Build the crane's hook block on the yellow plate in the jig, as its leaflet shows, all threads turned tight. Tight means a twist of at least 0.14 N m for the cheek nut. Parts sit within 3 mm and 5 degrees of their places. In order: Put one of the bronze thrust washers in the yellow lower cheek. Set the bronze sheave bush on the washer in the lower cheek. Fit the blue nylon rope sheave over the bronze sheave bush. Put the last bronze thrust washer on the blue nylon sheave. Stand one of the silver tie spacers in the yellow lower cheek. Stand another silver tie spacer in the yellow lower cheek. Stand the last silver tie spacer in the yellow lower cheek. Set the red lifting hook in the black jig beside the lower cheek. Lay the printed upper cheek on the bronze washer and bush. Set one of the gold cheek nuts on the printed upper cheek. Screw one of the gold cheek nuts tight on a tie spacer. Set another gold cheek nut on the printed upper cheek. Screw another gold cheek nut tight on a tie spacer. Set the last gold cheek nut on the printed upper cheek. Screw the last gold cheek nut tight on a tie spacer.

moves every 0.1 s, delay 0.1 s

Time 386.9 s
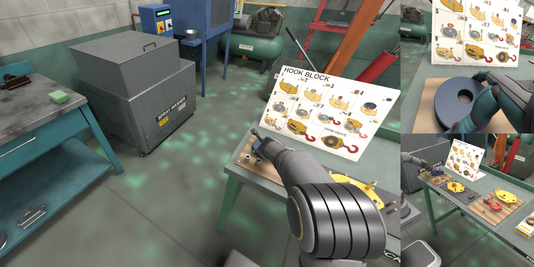C544 R571640371482586548594500535081t514479597i518600597m504600598e545560271

Rt499517507i499484507m500490504
Rt500519507i499483507m500489504
R500501500500500500500
hold
hold
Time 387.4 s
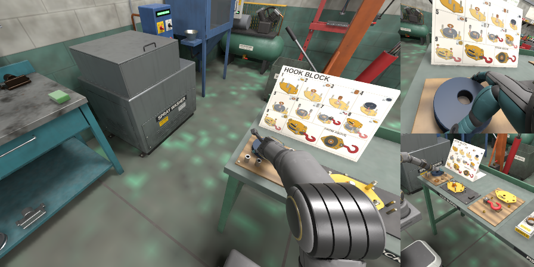C544 R571639371482586548594500535081t513479598i519599598m504598600e545560271

R501500500
R501490499
R503478499500499501500
R507462497500497501500
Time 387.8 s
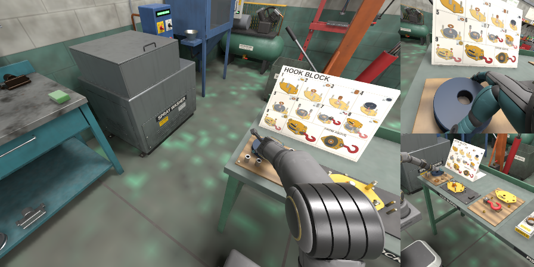C544 R571638371482586548594500535081t513479598i518599599m503598600e545559269

R516452494500495500500
R529453488500493500500
R543461483500492500500
R554475478500492500500t502519506i498483505m500490502
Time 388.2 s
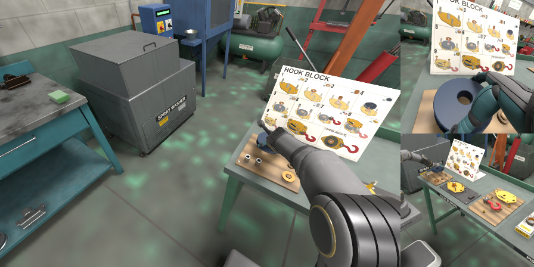C544 R577625368479586547592500540081t513479598i518599599m503598600e553554261

R559486475500492500500
R560493471500492500500
R559495467500491500500
R557496462500492500500
